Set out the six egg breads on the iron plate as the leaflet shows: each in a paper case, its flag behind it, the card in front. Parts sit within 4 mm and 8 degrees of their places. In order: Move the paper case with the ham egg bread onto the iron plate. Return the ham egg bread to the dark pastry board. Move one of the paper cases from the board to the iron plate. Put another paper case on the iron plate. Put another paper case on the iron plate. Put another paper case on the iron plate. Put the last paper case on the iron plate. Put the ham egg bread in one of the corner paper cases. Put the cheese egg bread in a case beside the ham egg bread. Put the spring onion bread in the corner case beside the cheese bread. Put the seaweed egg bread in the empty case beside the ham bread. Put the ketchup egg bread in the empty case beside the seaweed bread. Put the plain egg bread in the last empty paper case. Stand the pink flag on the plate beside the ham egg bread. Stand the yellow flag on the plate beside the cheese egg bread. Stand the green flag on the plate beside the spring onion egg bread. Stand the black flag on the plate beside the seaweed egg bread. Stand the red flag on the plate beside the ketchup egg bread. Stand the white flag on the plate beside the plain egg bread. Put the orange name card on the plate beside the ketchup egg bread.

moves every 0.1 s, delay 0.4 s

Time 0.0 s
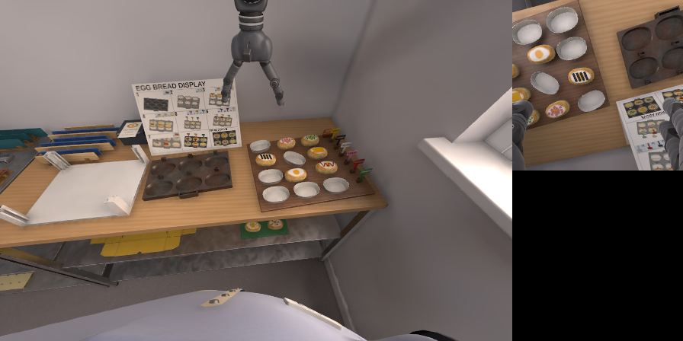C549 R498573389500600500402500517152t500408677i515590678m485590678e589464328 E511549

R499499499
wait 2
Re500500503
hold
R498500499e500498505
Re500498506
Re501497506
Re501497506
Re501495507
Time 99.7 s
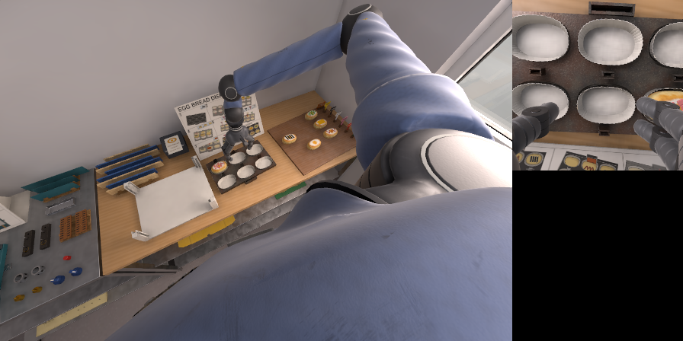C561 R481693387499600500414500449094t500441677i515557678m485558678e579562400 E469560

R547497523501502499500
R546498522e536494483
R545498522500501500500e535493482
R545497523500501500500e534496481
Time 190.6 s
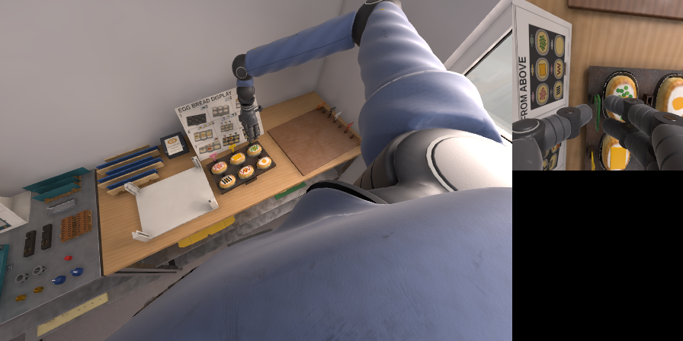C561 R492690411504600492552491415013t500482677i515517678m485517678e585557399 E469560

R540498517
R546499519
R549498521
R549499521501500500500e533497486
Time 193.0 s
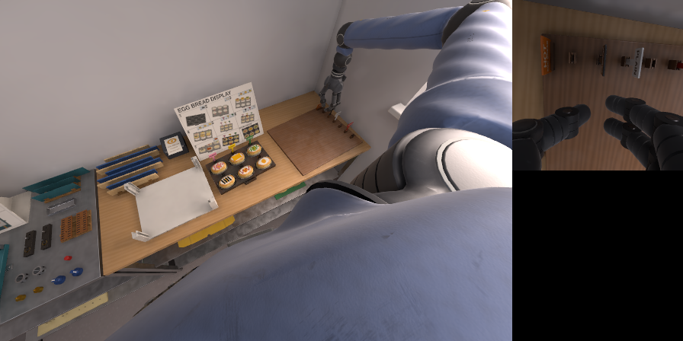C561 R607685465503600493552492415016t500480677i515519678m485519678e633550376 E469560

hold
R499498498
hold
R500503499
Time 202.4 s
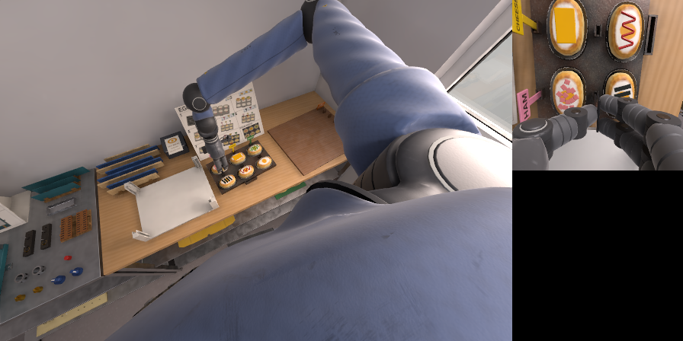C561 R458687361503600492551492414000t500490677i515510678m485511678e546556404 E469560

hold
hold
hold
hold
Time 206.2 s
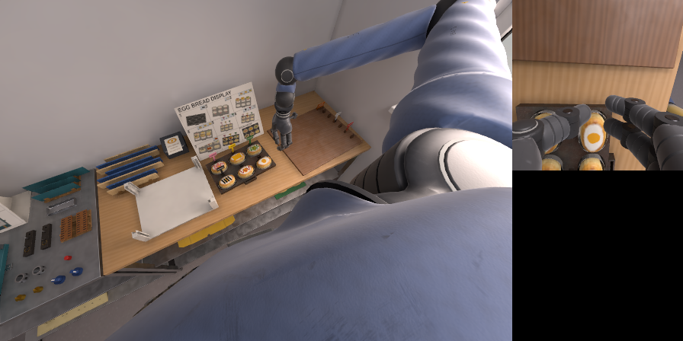C561 R533683393502600492551492414016t500480677i515518678m485519678e626549382 E469560

R550499519
R549498520
R549498520
R548499519
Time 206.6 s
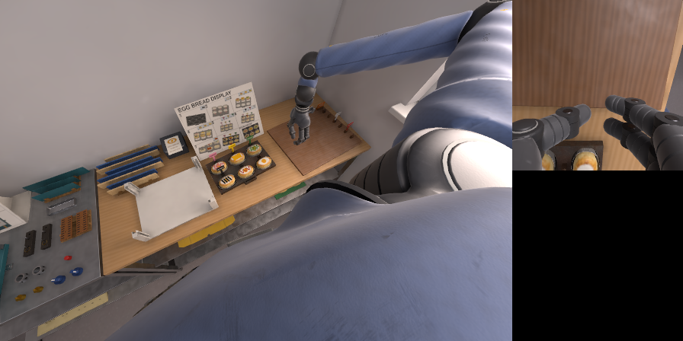C561 R555684403503600493552492415016t500480677i515518678m485519678e641548370 E469560

R549499519
R549498520
R550498520
R550499519
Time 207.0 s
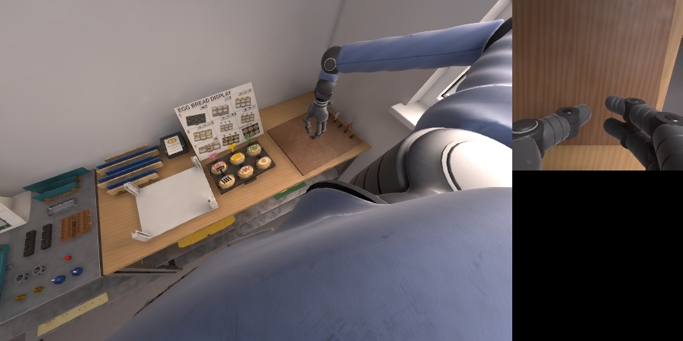C560 R577684412503600493551492415016t500480677i515518678m485519678e651550359 E469560

R549499519
R548499520
R548500519
R548500518
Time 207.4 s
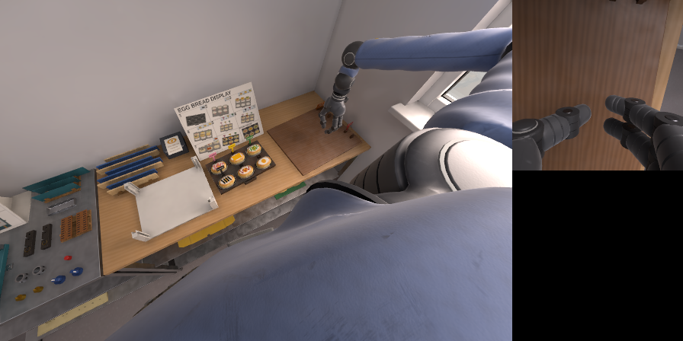C560 R599684422503600493552492415016t500480677i515518678m485519678e658551352 E469560

R545500518
R535499514e496498506
R523499508e496498507
R510498504e497499505
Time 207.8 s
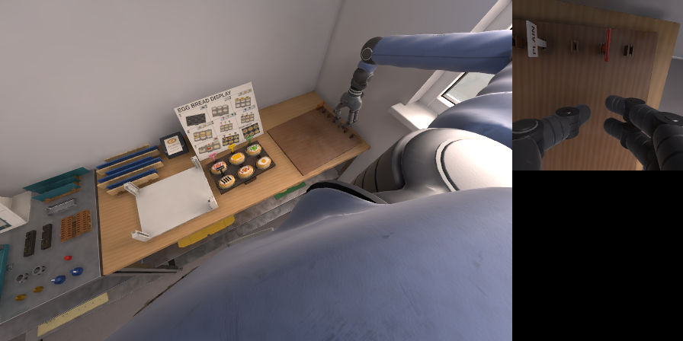C560 R621685431503600492552492415016t500480677i515518678m485519678e660551348 E469560

hold
hold
R500498498
R500500498
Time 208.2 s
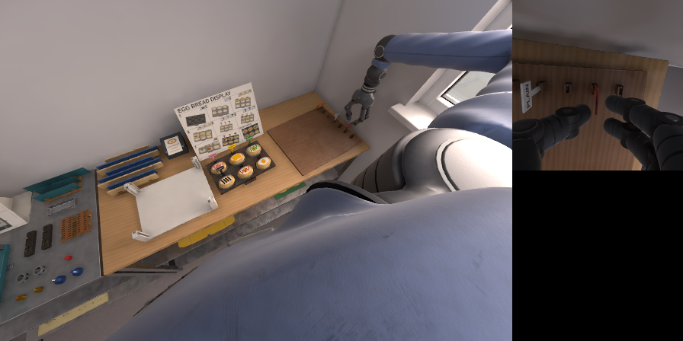C561 R636686438503600493552492415016t500480677i515518678m485519678e660551349 E469560

R499506499
R499513499
R499514499
R499512498501499500500
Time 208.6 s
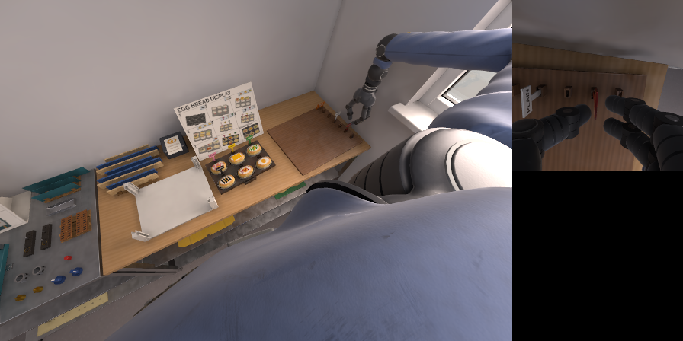C560 R638685439504600493552492415016t500480677i515518678m485519678e660551349 E469560

R500505498
R500500498
hold
Rt500505500i500495500m500496500
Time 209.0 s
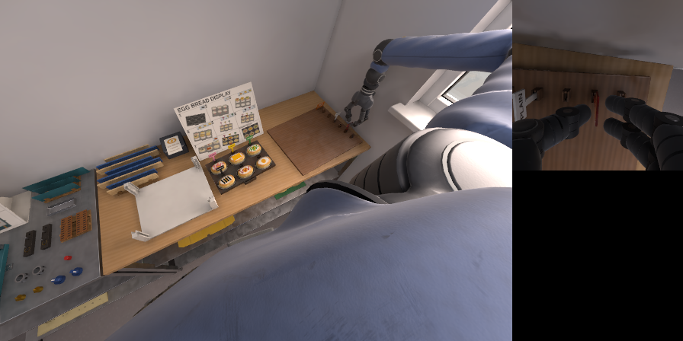C561 R637690439504600493552492415016t500480677i515518678m485519678e658551351 E469560

Rm500495500
Rt500505500i500495500
Rt500505500i500494500m500495500
Rt500505500i500495500m500495500
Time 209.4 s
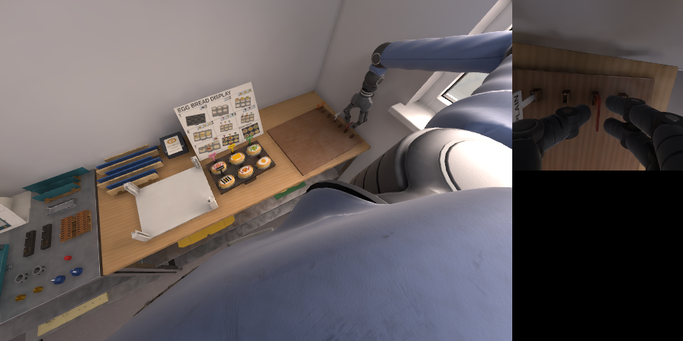C561 R637692439504600494552492415016t500480677i515518678m485519678e658552351 E469560

Rt500505500i500494500m500495500
Rt500501500i500499500m500495500
Rt500503498i500497498m500498499
Rt500506497i500495498m500497498
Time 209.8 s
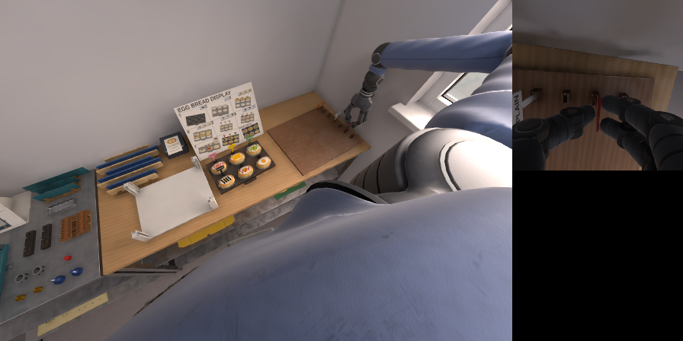C561 R637692439504600494552493415005t500486677i515513678m485514678e658552351 E469560

Rt500509496i500493497m500496497
hold
Rm500495498
hold
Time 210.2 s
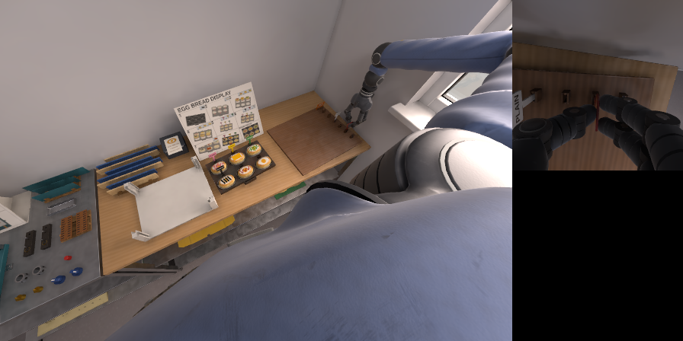C560 R637692439504600494552493415000t500488677i515511679m485510679e658552351 E469560

R500497498m500494498
hold
hold
hold
R499489498
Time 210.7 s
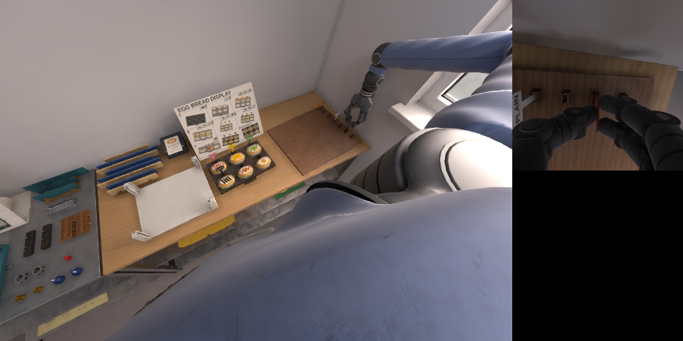C561 R637692439504600494552493415000t500489677i515510678m485511678e658552351 E469560

R499480498
R498478498
R495481497
R487488495
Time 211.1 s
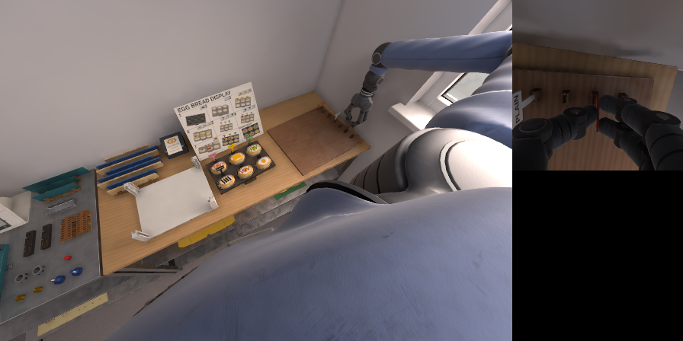C561 R638691438504600494552492415000t500489677i515510678m485511678e658552351 E469560

R477494494
R465497490
R455498486
R449497484499500500500
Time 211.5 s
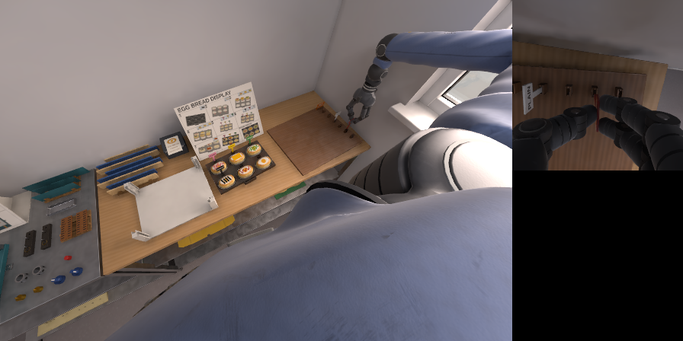C560 R636684438504600494552493415000t500489677i515510678m485511678e661551348 E469560

R449497484
R449497484
R449497484e487498517
R450497483e486496519
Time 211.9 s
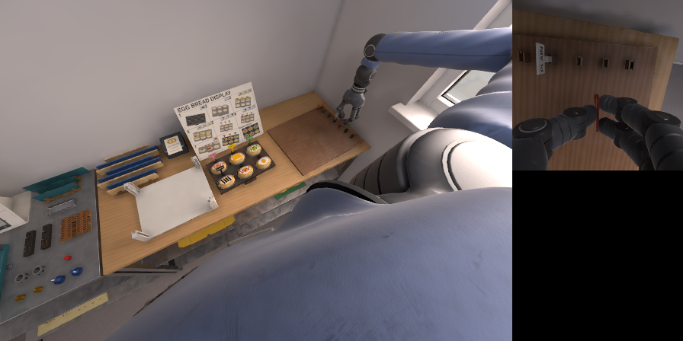C561 R619683434504600494552493415000t500489677i515510678m485511678e660551349 E469560

R448497483
R449497482500500500500
R449497481
R450497481
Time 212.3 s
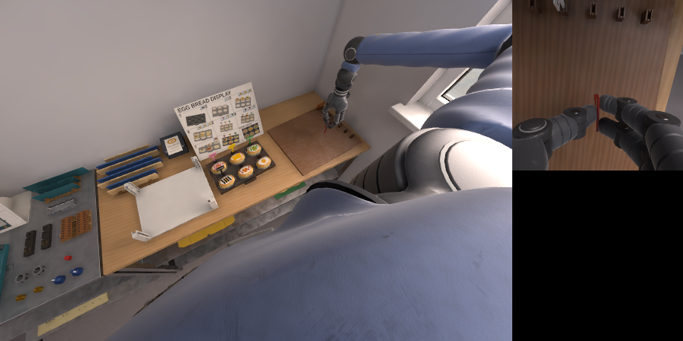C560 R597683427505600493552492415000t500489677i515510678m485511678e656551354 E469560

R450497481e478498522
R449497480e476496523
R450497479e475498522
R451497479e474500522
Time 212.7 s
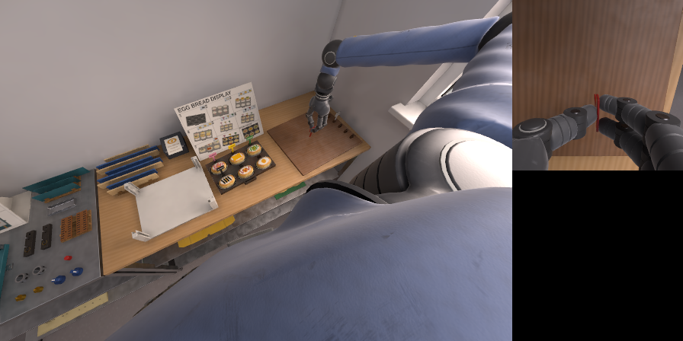C561 R575682419505600494552492415000t500489677i515510678m485511678e648550362 E469560

R451497479e471501524
R451497478e470501523
R451497477499499500500e466501524
R451497477e464502523
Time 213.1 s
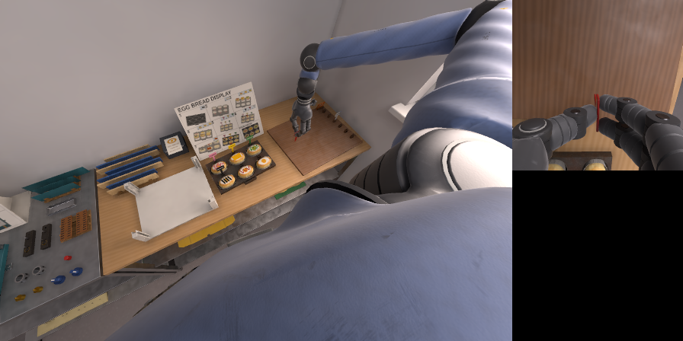C561 R553681410505600494552492415000t500489677i515510678m485511678e638548372 E469560

R451497477e464501521
R452498476
R452497476
R452497475
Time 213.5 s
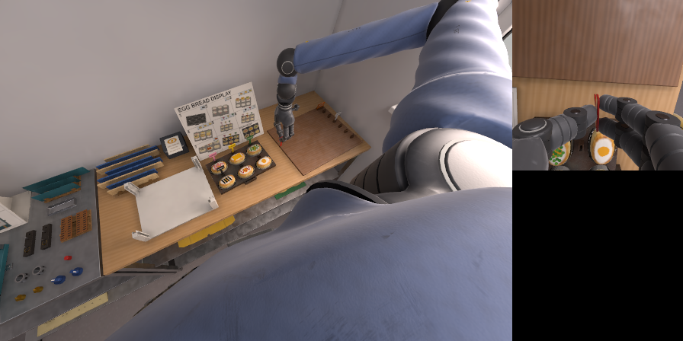C561 R531681401505600493553491415000t500489677i515510678m485511678e624548383 E469560

R452498474
R452499475e456502516
R452500474e452502515
R454500475e455506512
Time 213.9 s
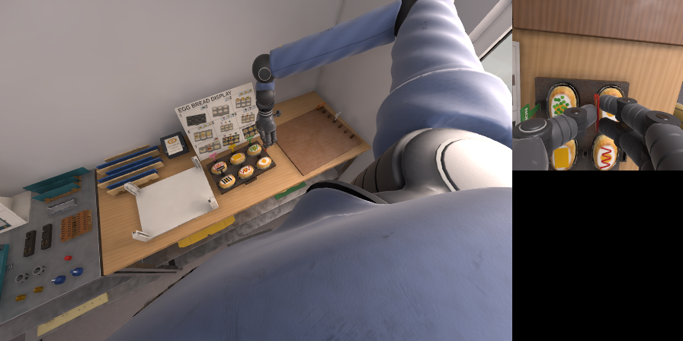C561 R510681391505600493553491415000t500489677i515510678m485511678e606549392 E469560

R457499476e456504510
R468500480e469506506
R478499486e481506503
R489499492e491503501
